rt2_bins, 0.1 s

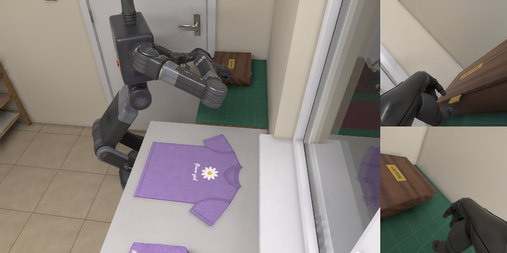R 435 -96 124, 14 13 -98, 99 -1 14, 35, tips 15 13 125, 15 82 126, 6 44 74, -10 41 65, -22 39 59. L 454 217 78, 69 18 -70, -71 -4 -71, 17, tips 15 -24 124, 15 -69 126, 6 -44 74, -10 -40 66, -21 -39 59. Base. Camera -132 -1427 1102, 19 71 -67, 95 -30 -5

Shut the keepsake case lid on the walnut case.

0 126 124 131 128 128 128 149 128 128 128 128 128 128 128 128 128 128 128 128 128 128 128 122 128 137 128 128 128 210 128 128 128 128 128 128 128 128 128 128 128 128 128 128 128 128 128 128
